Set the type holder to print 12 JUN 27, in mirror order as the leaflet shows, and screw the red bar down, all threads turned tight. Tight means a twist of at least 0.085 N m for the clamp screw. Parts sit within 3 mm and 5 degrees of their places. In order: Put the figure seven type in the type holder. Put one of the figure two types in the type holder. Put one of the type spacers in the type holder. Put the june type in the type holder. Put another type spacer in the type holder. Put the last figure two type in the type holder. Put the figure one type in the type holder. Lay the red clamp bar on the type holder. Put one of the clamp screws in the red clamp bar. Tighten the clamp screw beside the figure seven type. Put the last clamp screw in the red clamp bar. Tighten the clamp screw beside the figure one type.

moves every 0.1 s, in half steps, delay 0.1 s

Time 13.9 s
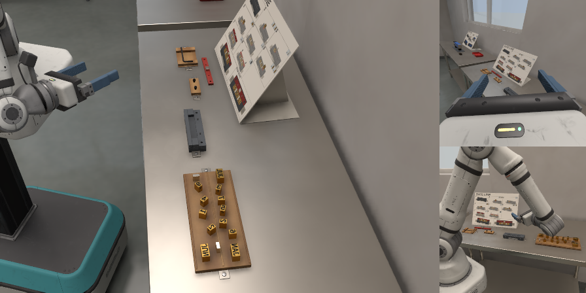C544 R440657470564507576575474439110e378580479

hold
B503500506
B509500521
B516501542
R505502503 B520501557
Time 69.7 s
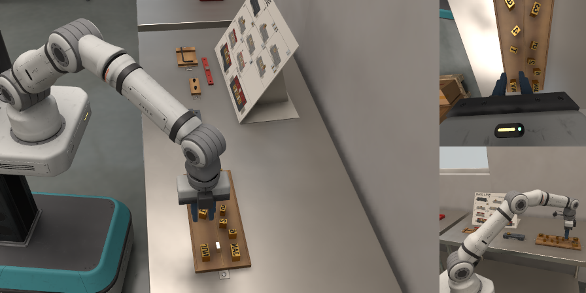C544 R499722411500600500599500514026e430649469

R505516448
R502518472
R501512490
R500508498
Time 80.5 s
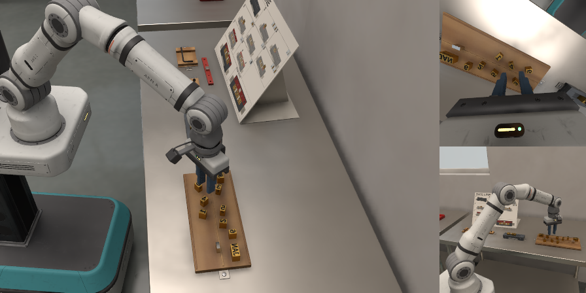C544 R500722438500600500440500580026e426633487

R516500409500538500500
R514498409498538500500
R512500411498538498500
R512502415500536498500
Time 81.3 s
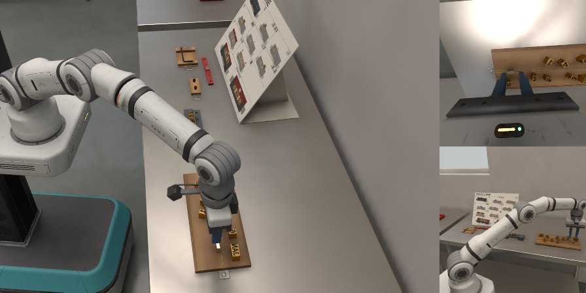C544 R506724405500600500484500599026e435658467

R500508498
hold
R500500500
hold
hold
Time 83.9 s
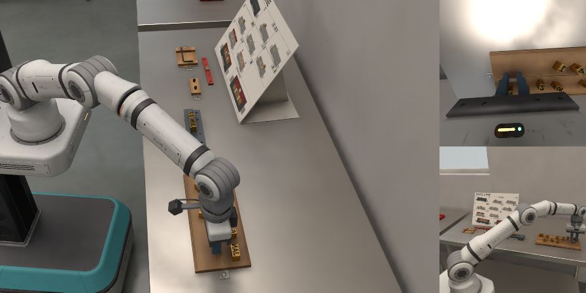C544 R506733404500600500483500599017e436661465

R500464504500498500500
R497460522500488500500
R493460545500476500500
R488472565500466500500
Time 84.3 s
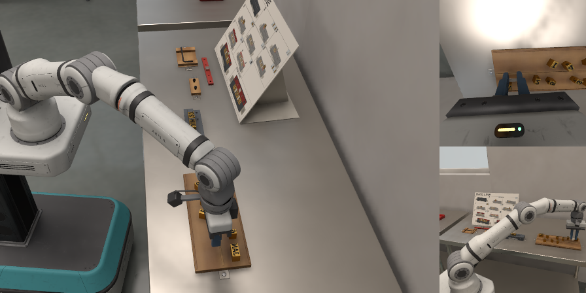C544 R506726406500600500479500598017e435657467

R487486577500464500500
R487494583502464500500
R488496585502462500500
R487498583500462500500
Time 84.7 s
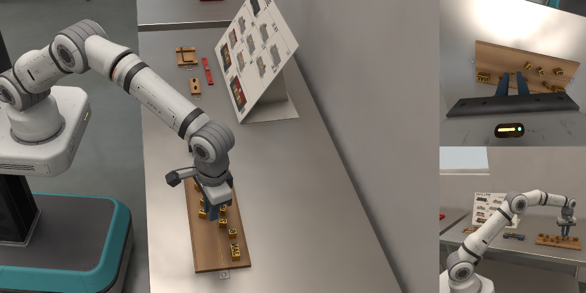C544 R503722422500600500455500589017e430643477

R487498583500464500500
R487498583500464502500
R485498581502464502500
R487498583502464500500
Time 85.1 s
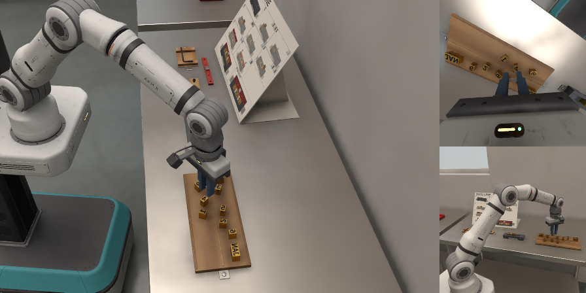C544 R500722439500600499432501574017e426633487

R487496583500462500500
R487496583500462500500
R487498583502464500500
R487498583502464500500
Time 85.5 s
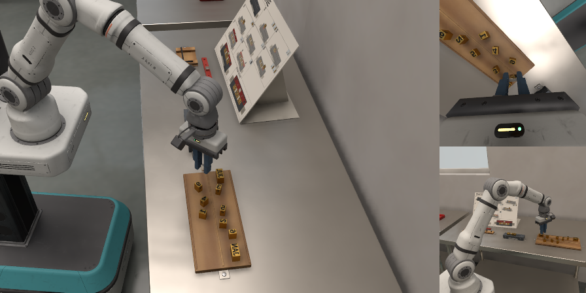C544 R497722459500600500413500549017e420625498

R487498583500464500500
R485498583500464500500
R485498583500464500500
R487496583502462500500
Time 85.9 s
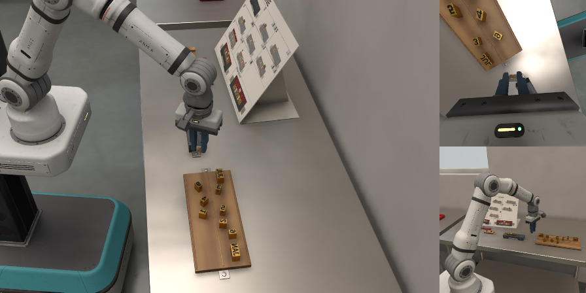C544 R494721477500600500403501524017e415620507

R487498583502462502500
R489500579500466502500
R489504573500468500500
R492510555502474500500
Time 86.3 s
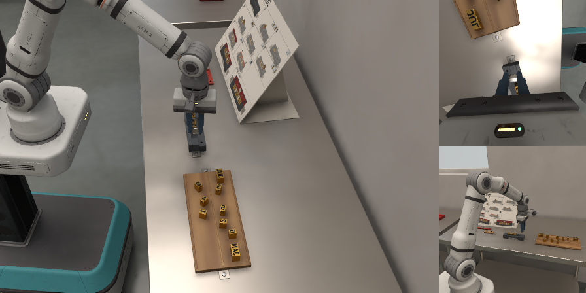C544 R492721493500600500400500500017e412618512

R494516532502482500500
R499516514500490500500
R500510504
R498506500
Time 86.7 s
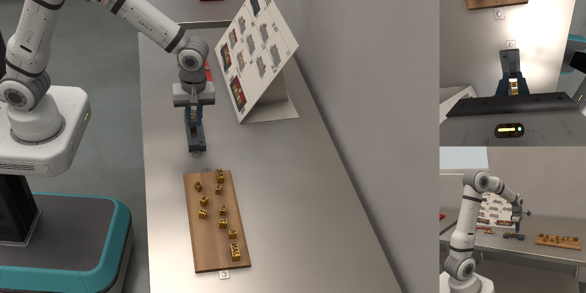C544 R491724501500600500401500486017e412618515

R498504500
hold
hold
hold
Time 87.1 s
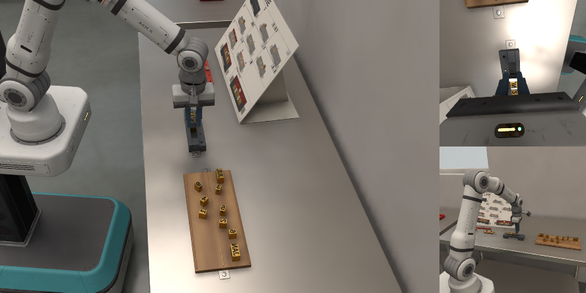C544 R491725501500600500401500486017e412618515

R502508500
R502514500
R500518500
R498516502
R498514504
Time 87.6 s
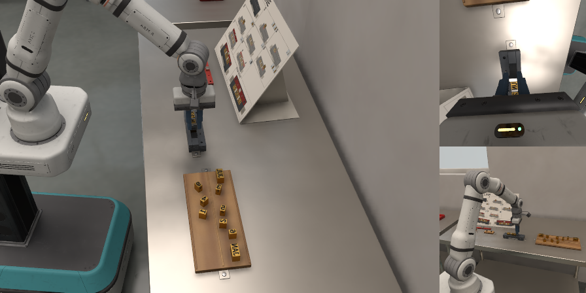C544 R491728501500600500401500486017e414619515

R500514502
R500512500
R498510500
R498506500
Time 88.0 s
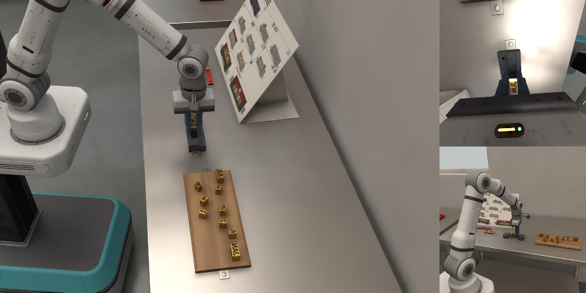C544 R491731501500600500401500486017e415619515

R500506500
hold
R500504500
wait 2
R500506500500500500510
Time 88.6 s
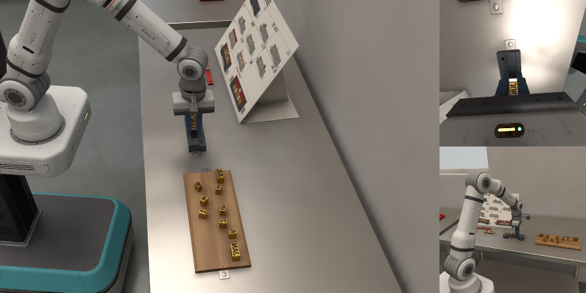C544 R491732501500600500401500486017e415620515

R500506500500500500509
hold
R500500500
R500494500
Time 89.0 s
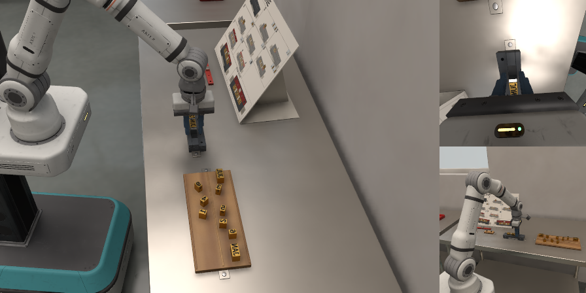C544 R490732501500600500401500486027e415620515

R500484500
R502470494500502500500
R505460480
R511462455500504500500
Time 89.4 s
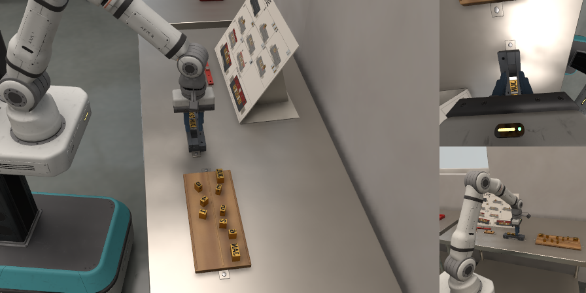C544 R491727500500600500401500486026e413619514

R517474427500506500500
R524486406500508500500
R525494398500508500500
R525498396500508500500
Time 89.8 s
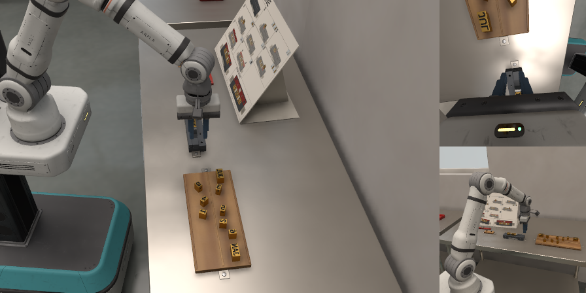C544 R495723484500600500400500491026e415620509

R525498396500508500500
R525498394500508500500
R525498396498506500500
R525498396498506500500
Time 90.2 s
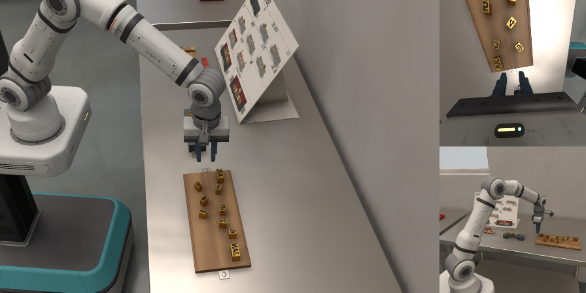C544 R500722462500600501400500497026e422626499

R525498396498508500500
R525498394500508498500
R525498396500508498500
R524498402498508500500
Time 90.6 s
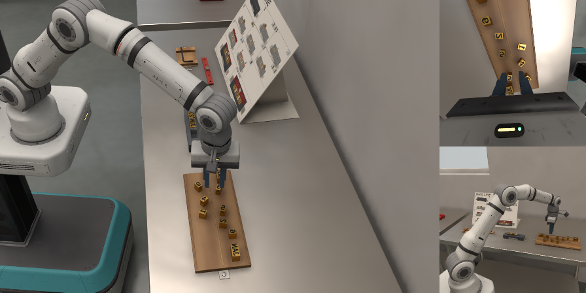C544 R507722437500600501400500503026e431639484

R522502410498506500500
R517508429500504500500
R511516451500504500500
R506516476
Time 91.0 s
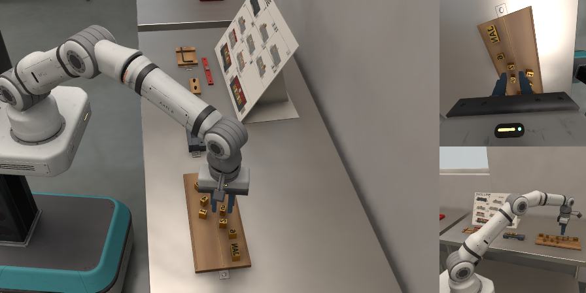C544 R510723422500600501400500506026e435649476

R503512492
R500508498
R500504500
hold
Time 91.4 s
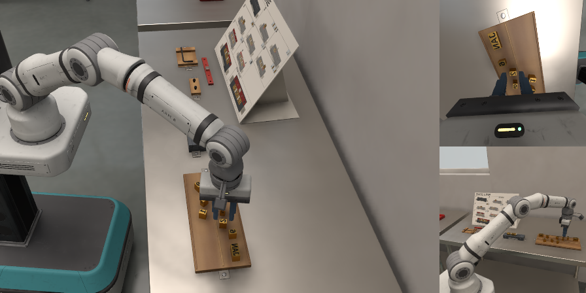C544 R511726420500600500400500507026e437652474

R500500500
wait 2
R498510502
R498520504500502500500
R500528504
R500530500
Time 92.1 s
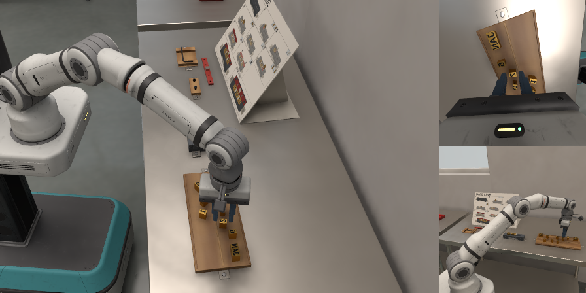C544 R511729420500600500400500508026e437653474

R498524500
R500516500
R500508500
R500506500
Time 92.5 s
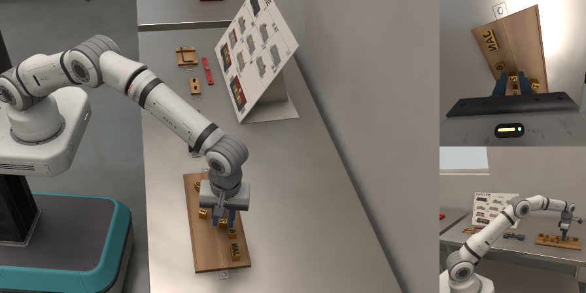C544 R511733421500600500400500508026e437653474

hold
hold
R500498500500500500474
hold
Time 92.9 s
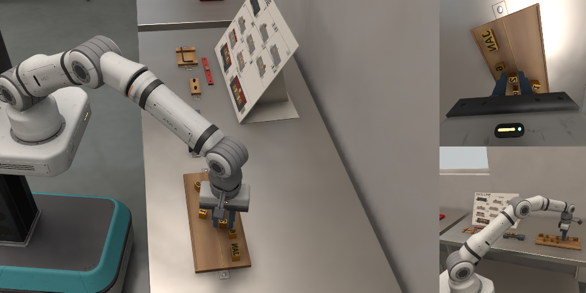C544 R511734421500600500400500508026e438654474

hold
hold
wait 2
R500492500
R500482500
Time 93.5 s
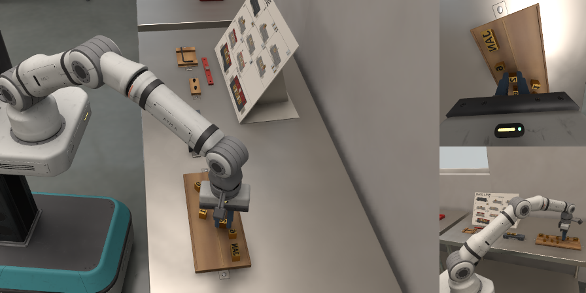C544 R511734420500600500400500508017e438654474

R500470500
R498462504
R493458520500498500500
R489460543500496500500
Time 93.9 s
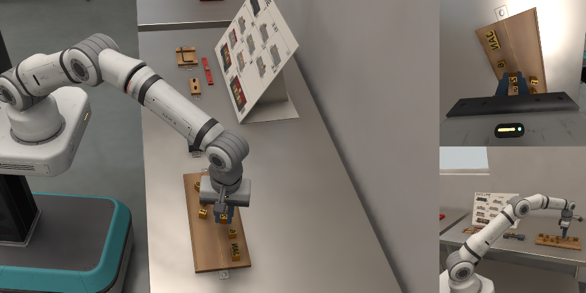C544 R511728421500600500400500508017e437652474

R482472569500494500500
R478486588500494500500
R476494598500492500500
R474494600500492500500
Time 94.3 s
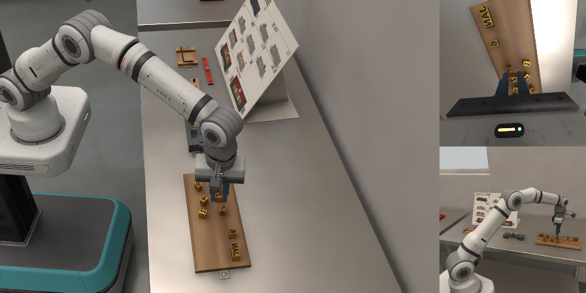C544 R507722434500600500400500504017e431640483

R474496598500492500500
R474496598502492500500
R474498598502492500500
R476498598500492502500
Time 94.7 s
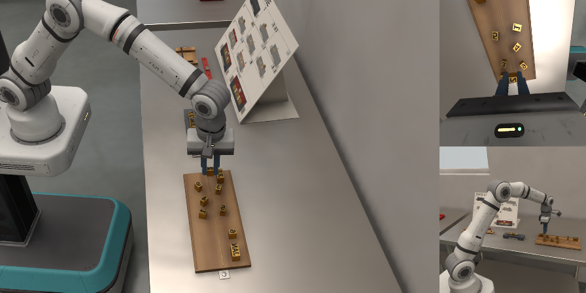C544 R502722455501600500400501498017e424629495

R476496598500492502500
R476496598502492500500
R474496598502494500500
R474498598500494500500
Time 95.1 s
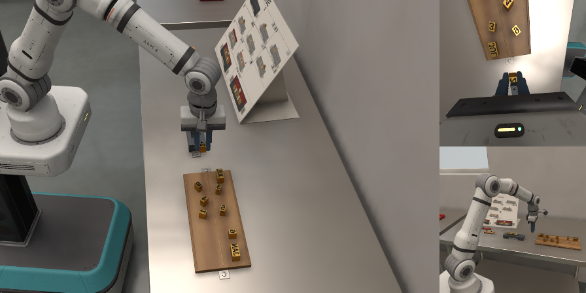C544 R497721476500600500400500492017e418622505

R478500588500492500500
R481504573502494500500
R487510551502496500500
R492516533
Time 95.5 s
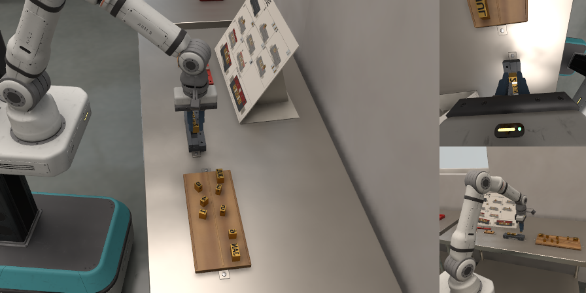C544 R492721495500600500401500487017e412618513

R497516514
R500510504
R500506500
hold
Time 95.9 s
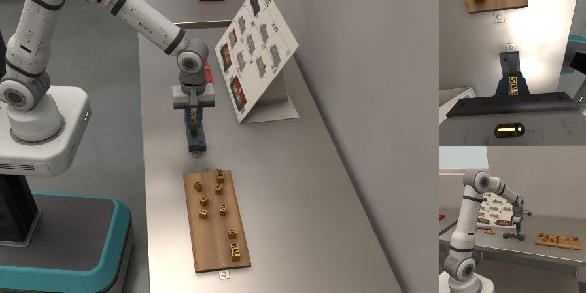C544 R491724499500600500401500487017e412618514

hold
R500500500
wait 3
R500506500
R500512500
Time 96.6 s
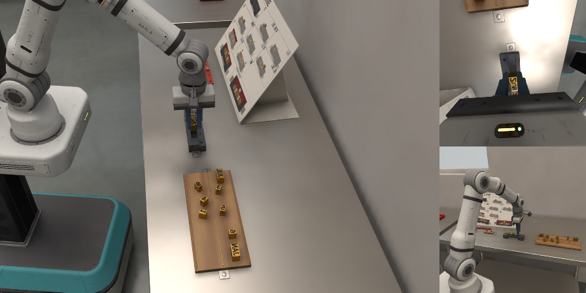C544 R491725499500600500401500487017e412618514

R500516500
R500516500
R500514502
R500512502
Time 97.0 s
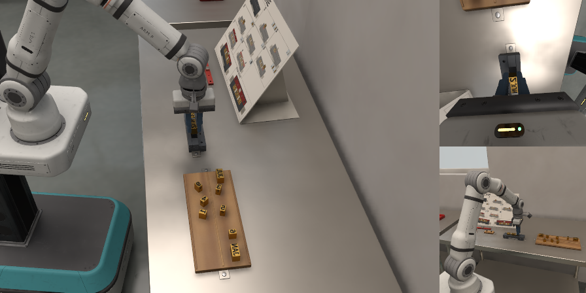C544 R491729499500600500401500487017e414619514

R498510502
R498510500
R498508500
R500506500
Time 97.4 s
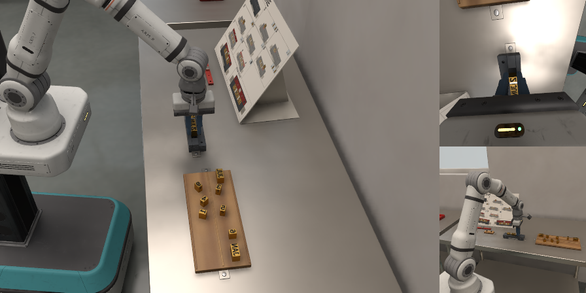C544 R491731500500600500401500487017e415620514

R500504500
hold
R500502500
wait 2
R500504500500498500510
R500504500500498500509
hold
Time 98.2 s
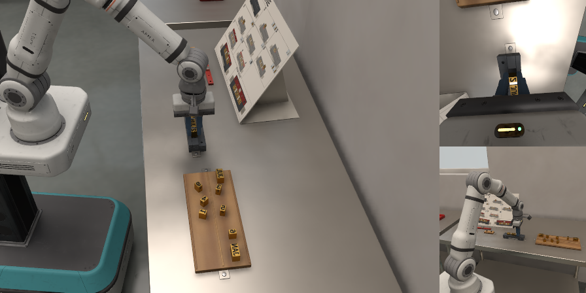C544 R491732500500600500401500486017e415620514

hold
R498492500
R500482500
R501470492500504500500
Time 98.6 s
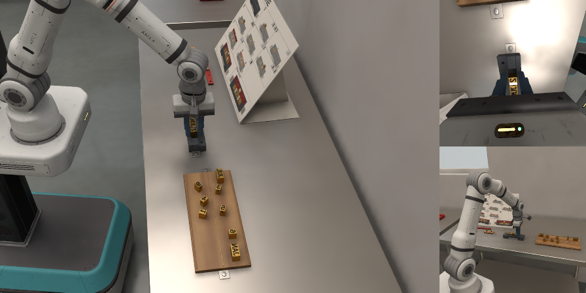C544 R491731500500600500401500486026e415619514

R503460480500506500500
R505462456500510500500
R507474427500514500500
R510488405500516500500
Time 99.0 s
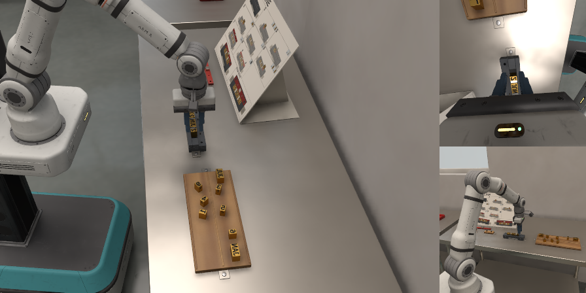C544 R491724495500600500401501490026e413618513

R511494397500516500500
R511496397500516500500
R511498397498516500500
R511498395498518500500
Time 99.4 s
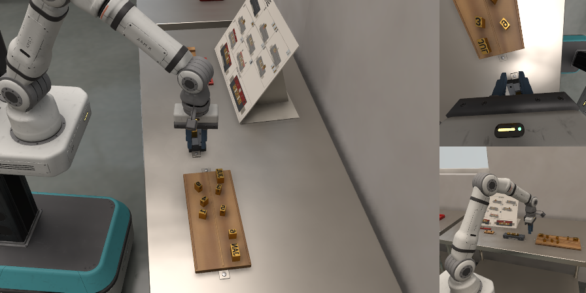C544 R494722474501600501400501502026e416622504

R511496395498518500500
R511496397500516500500
R511498397500516500500
R512500401500516500500
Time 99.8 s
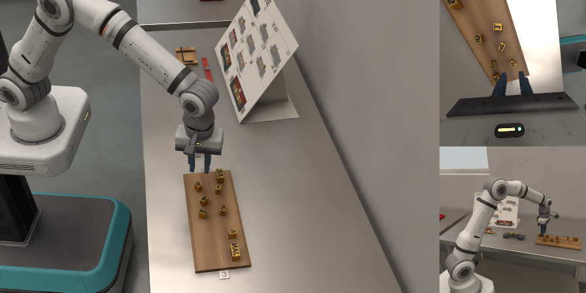C544 R496722452500600500401500515026e421627494

R510502411498514500500
R508508431498512500500
R505514454498510500500
R502516474
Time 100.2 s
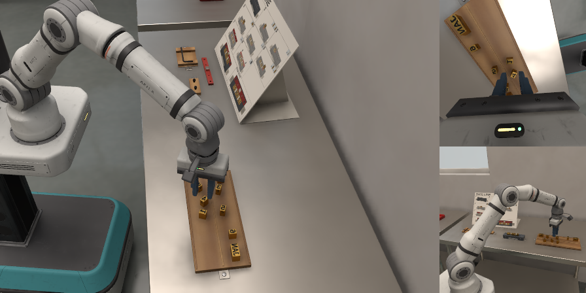C544 R498722433500600500403500525026e426635483

R501512492
R500508500
hold
R498502500
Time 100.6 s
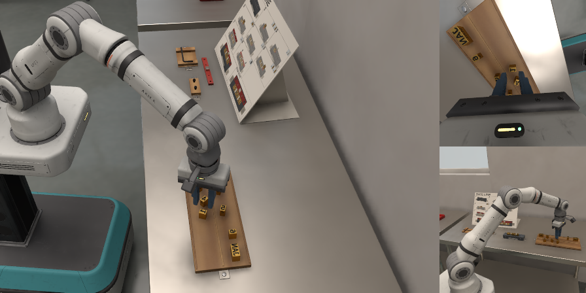C544 R499725430500600500404500527026e427637481

hold
R500500500
hold
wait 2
R500508500500502500500
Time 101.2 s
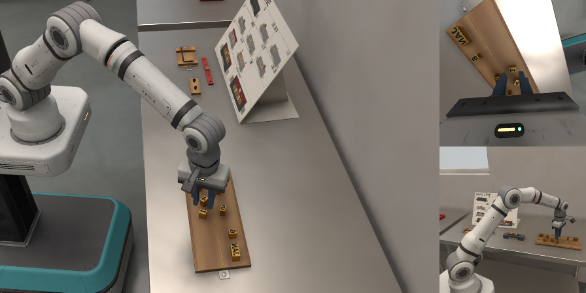C544 R499726430500600500404500527026e427637481

R500518500
R502528502500502500500
R502530502
R500524500500502500500
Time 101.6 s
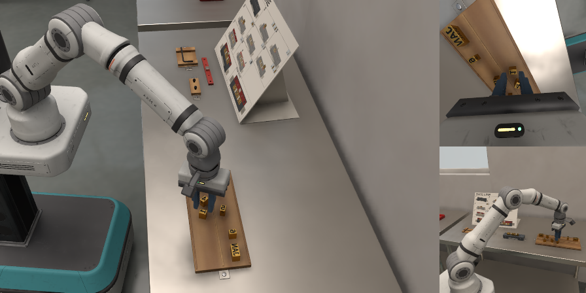C544 R499731430500600500404500528026e428639481

R498516500
R498508500
R500504500
hold
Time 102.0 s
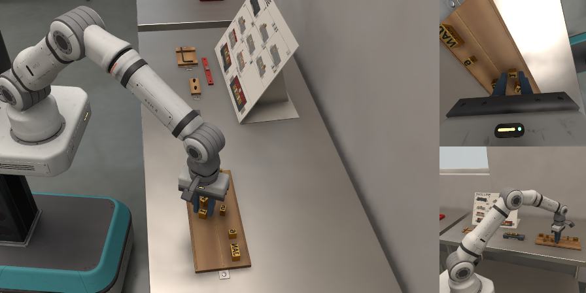C544 R499733430500600500404500529026e429639480

R500500500500500500474
hold
hold
hold
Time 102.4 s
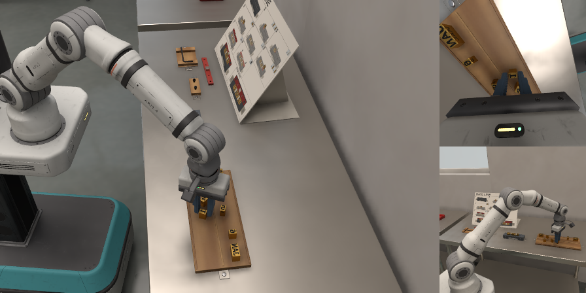C544 R499733430500600500404500529018e429640480

hold
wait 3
R500490500
R500476500
R500462500
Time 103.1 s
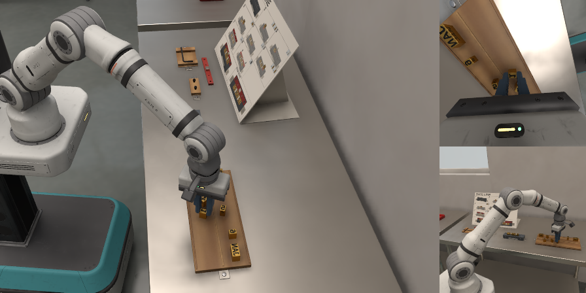C544 R499732430500600500404500529017e429639480

R498458500500508500500
R500472500500546500500
R500488500500588500500
R500496500500608500500
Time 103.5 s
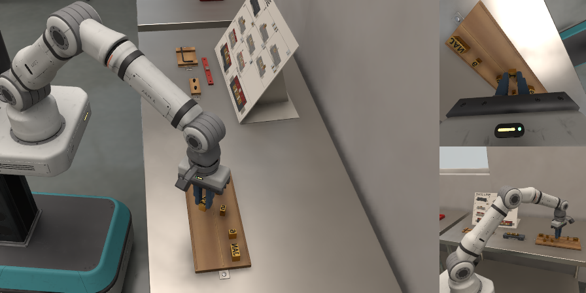C544 R499725430500600500414500550017e427637481

R500496500500612500500
R500496500500612500500
R500498500500612500500
R498498500500612500500
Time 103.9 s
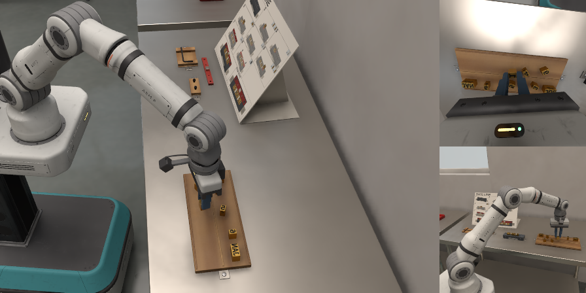C544 R499725430500600500489500599017e427637481

R498496502500606500500
R499490508500572500500
R499484518500536500500
R494484538500524500500
